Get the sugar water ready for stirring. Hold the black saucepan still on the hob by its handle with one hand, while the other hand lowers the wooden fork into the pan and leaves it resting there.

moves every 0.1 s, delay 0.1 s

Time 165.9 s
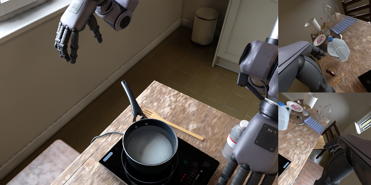C546 R458604392500600500440500420096t515488623i526605624m505606625r484606622l460602603e475616465 L547618305500600500560500580096t515512623i526395624m505394625r484394622l460398603e590620380

hold
B496499497
B485495491
B471490482
B459487473
B450485467
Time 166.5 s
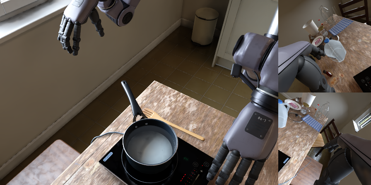C546 R458604408500600500436500423096t515488623i526605624m505606625r484606622l460602603e479616480 L543618317500600500564500577096t515512623i526395624m505394625r484394622l460398603e590620390

B444483464
B444482465
B447483466
B455486471
B466490478
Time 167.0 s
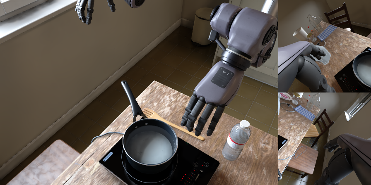C546 R464604451500600500427500432096t515488623i526605624m505606625r484606622l460602603e493616520 L536618350500600500573500568096t515512623i526395624m505394625r484394622l460398603e591620416

B481494488
hold
hold
hold
hold
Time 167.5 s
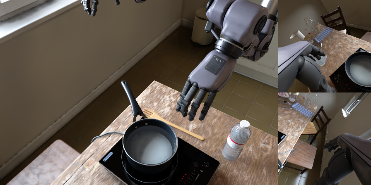C546 R465604458500600500426500433096t515488623i526605624m505606625r484606622l460602603e496616526 L535618355500600500574500567096t515512623i526395624m505394625r484394622l460398603e592620420

hold
hold
hold
Lm500513500r500505501
Lm500539491r502528499l503515506
Lm500556468r505559477l510546501
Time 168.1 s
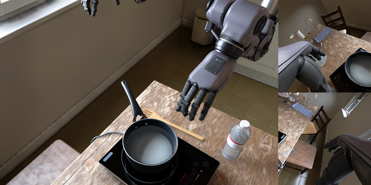C546 R465604458500600500426500433096t515488623i526605624m505606625r484606622l460602603e496616526 L535618355500600500574500567096t515512623i526395624m505402625r484397622l460398603e592620420

Li500501500m500546454r504558451l513562477
Lm500523460r502534447l509546453
Lr500508467
Lm500501493
Ll500500495
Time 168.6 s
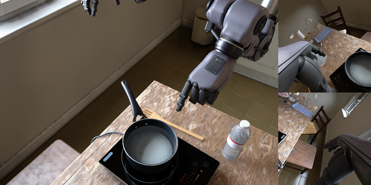C546 R465604458500600500426500433096t515488623i526605624m505606625r484606622l460602603e496616526 L535618355500600500574500567071t515512623i526396624m505456575r489460567l473463563e592620420

R499502501t500502501i500498501m500497500r500497500l500498501 L500504502t500497501i499507501r500500499l500499496
R498508503499501498500t500506501i499494501m500494500r501494500l501496502 L502513507t500494501i499510501
R497517505498502496500t500509501i499491501m500491500r501491500l501494503 L504525513501499501500t500491501i499512501
R498526504497503493500t500510501i499490500m500490500r501490500l501494503 L506536518502498502500t500490500i499511497
R499534499496504491500t500510500i499490500m500489500r501490500l501494503 L507544522503496503500t500490499i499511492
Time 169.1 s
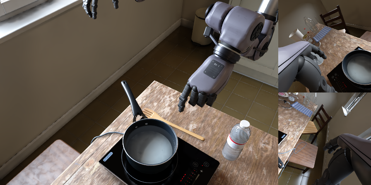C546 R465610459506600497424503435084t515497624i525596626m505597625r485597622l462596606e497617533 L536628360498600501573500568055t515503624i524410625m505456575r489460566l473462559e597624428

R502536493496505489500t500511500i499490500m500489500r501489500l501493503 L507547524504495504500t500490495i499510488
R504536488495505489500t500511500i499490500m500489500r501489500l502492502 L507547523504494505500t500489490i499509487
R505534484495505489500t500506500i500497500m500498500r501494500l502492502 L507546522505494505500t500489487i499509492
R507533483495505489500t499500500m500499500r500499500l501496501 L508547524506494505500t500490489i499509496
R508532480495505490500t500501500i500499500m500498500r500499500l500498500 L507547523506493506500t500490493i500503499
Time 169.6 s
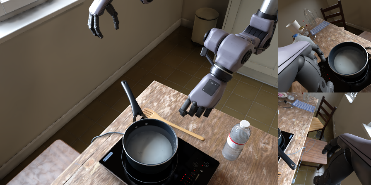C546 R467629452526596488420514442062t515509625i524585626m505586625r486584622l464585610e506622534 L540653373489599510566500575029t515485611i523426610m505456575r489460566l473462559e609630447

R508532479495505491500t500506500i500496500m500497500l501498500 L508547523505492506500t500493497i500504499
R508530479496504491500t501519498i499490499m500495499r500498500 L508546523505493506500t500497499i500502500
R508531479496504491500t500501500i500499500m500498500 L507547524506493507500t500499500i500501500
R509530478496504491500i500501500l500499500 L507547524506493506500t500496499i500503499m500500498r500500499l500500499
R509530477496504492500 L508547524505493506500t500499500i500501500m500500499r500501500l500501500
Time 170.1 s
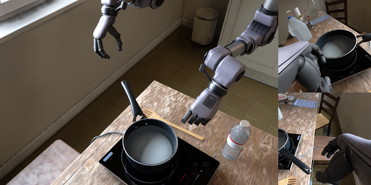C546 R472645441540589479419523446048t515518624i523580625m505582625r486583622l464583610e513625529 L543676385478596517556498583021t515479608i523429609m505456575r489460566l473462559e617631459

R509530477496504493500i500501500 L508546523505494505500t500499500i500502500r500501500
R509530478496504493500 L508547524504494505500i500499501m500500501r500500501l500500501
R508529479497503494500 L507546523503495504500
R506525482498503495500 L506543522503496503500
R505519486498502497500 L505533517
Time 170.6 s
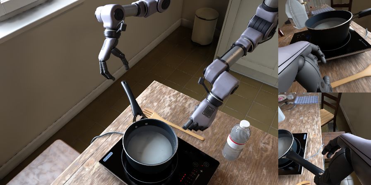C546 R477661428551581471420532450056t515511625i524582625m505582625r486583622l465582610e520626520 L547703399467592522547495588019t515477608i523430610m505456574r489460566l473462560e622630469

R503513491499501498500 L504523512
R502507496 L502511506
L500502501
hold
hold
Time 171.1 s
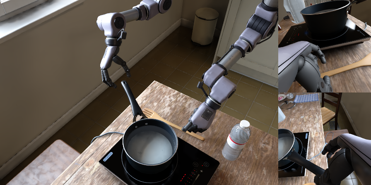C546 R478665426552580470420533450056t515511625i524582625m505582625r486583622l465582610e521626519 L548709402467592522546495588019t515477608i523430610m505456574r489460567l473462560e622629470

R503507497499501501500t500503500i500497500m500497500r500497500l500499500 L499505498
R507515493t500505500i500495500m500495500r500495500l501497500 L497511496
R511520491m500495500r500495500 L498515495500500501500
R512521490t500504500i500495500m500495500r500495500l501497500 L498516496
R511519492t500500499i500499500m500499500r500496500l501496500 L499515499501499500500
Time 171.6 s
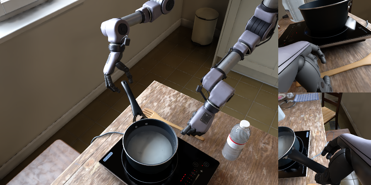C546 R482673422551580469419532450046t515516625i523577625m505577625r487577622l465579610e525626516 L547715401466591523547495588019t515477608i523430610m505456574r489460567l473462560e619630465

R509515494t500508499i500496500m500498500l501496500 L499512500
R505509497500500501500t500501500i500499500l500501500 L500507500
Rt500501500i500498500l500499500
Rt500499501
hold
hold
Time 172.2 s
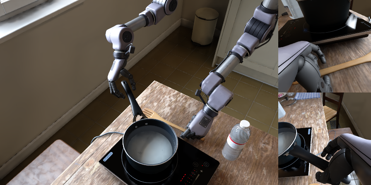C546 R485677421550581469419531450040t515519625i523574625m505575625r487575622l466576610e527627515 L547718400466591523546495589019t515477608i523430610m505456574r489460567l473462560e618630464

Ri500501500
Rt500504500i500496500m500497500r500496500l500498500 L500502501
Rt500506500i500495500m500495500r500495500l501497500 L500504501499500500500
Rt500506500i500495500m500495500r500495500l501497500 L499505500
Rt500506500i499495500m500495500r500495500l501497500 L499505500
Rt500506500i500495500m500495500r500495500l501496500 L500500500
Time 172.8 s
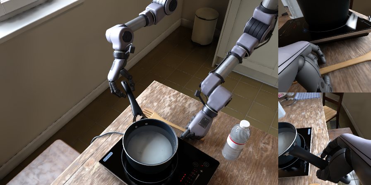C546 R485677421550581469419531450029t515525625i522569625m505570625r487570622l467573610e527627515 L546720400466591522546496589019t516477608i523431609m505456574r489460567l473462560e617630464

Rt500503500i499495500m500495500r500495500l501496500
Rt500500499i499494500m500495500r500495500l501495500
Rt500500499i500499500m500495500r500495500l501494500
Rm500495500r500495500l501494500
Rm500495500r500494500l501494500
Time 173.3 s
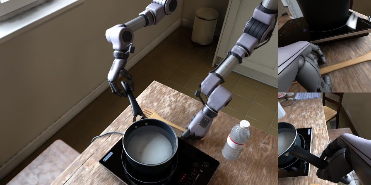C546 R485677421550581469419531450023t515525625i522565626m505561625r488561622l468564610e527627515 L546720401466591522546496589019t516477608i523430610m505456574r489460567l473462560e617630464

Rm500495500r500494500l501494500 L500500500t500499501i500501500
Rm500497500r501494500l501493500 Lt500496500i500505500
Rt500508499i500495499m500499499r500499500l501496499 Lt500495500
Rt501515496i499491497m500497497 Li500505500
Rt502522494i499488496m500495497 Li500505500
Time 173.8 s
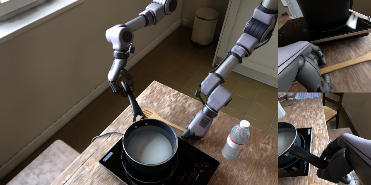C546 R485677421551580469419532450020t515527624i522564626m505559625r488555622l470556609e527627515 L547720401466591522546495589012t516473608i523435610m505456574r489460567l473462560e617630464

Rt502520494 Li500505500
Rt502520494i499487497m500494498r500499500 Lt500499500i500505500
Lt500497500i500505500
Ri499487496 Lt500496500i500505500
Lt499496500i499505500
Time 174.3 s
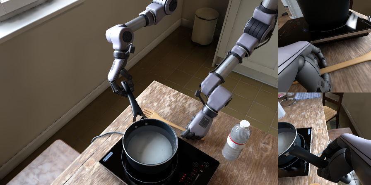C546 R485677421550581469419531450018t515528624i522564626m505559625r489555622l470557609e527627515 L547720401466591522546496589007t516471608i522442610m505456574r489460567l473462560e617630464

Lt500497499i500503498m500500499r500500499l500500499
Lt500496498i500504497m500500498r500500498l500500498
Lt500494498i499506497m500500497r500500497l500500497
Lm500500497
Lr500499498
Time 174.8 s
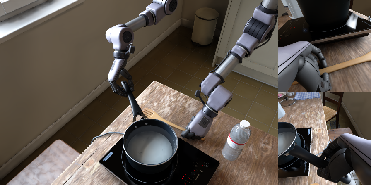C546 R485677421550581469419531450018t515528624i522564626m505559625r489555622l470557609e527627515 L546719400466591522546496589005t516470608i522443610m505456571r489460564l473462557e617630464

Lm500500498r500499498l500499499
hold
L500500500
L501492499m500500499r500500499l500500499
L503480497
L505467493t502493497i500506496m500500499r500500499l500500499
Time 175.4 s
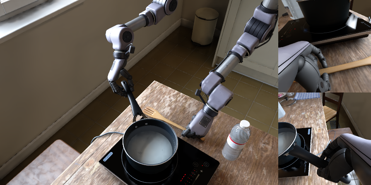C546 R485677421550581469419531450018t515528624i522564626m505559625r489555622l470557609e527627515 L547717400466591522546495589005t515470609i522444610m505456569r489459561l473461556e618630464

L508456490i499507496m500500498r500499498l500499498
L509451487t502491496i499508495m500500497r500499497
L509450484t502490496i499509495m500500497l500499498
L508452481500499500500t502489496m500500497r500499498l500500498
L507454479500496500500i499510494m500499498
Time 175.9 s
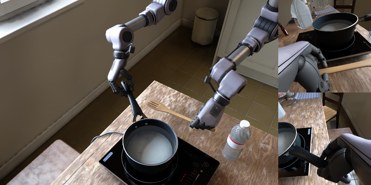C546 R485677421550580469419532450018t515528624i522564626m505559625r489555622l470557609e527627515 L552690393466592521545496589005t515470609i522444610m505456565r488458558l472460553e629629466

L505455475499492500500t502488495i499511494r500500499l500500499
L503459472499489500500t503487494i499511493
L498464467499485500500t503486494i499512493
L494469461498483500500t503486493i499513492
L486482459498484500500
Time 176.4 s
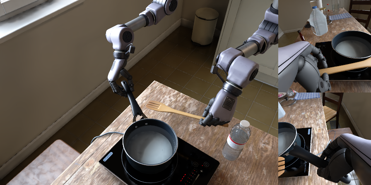C546 R485677421550580469419531450018t515528624i522564626m505559625r489555622l470557609e527627515 L552669376462592511523498597005t514470609i522444611m505455564r488458557l472460552e628630458

L480494457498485499500t504484492i499514491r500500499
L478502464498489499500
L481506474499493500500
L488506486m500500499r500499499l500499499
L495503495499499500500
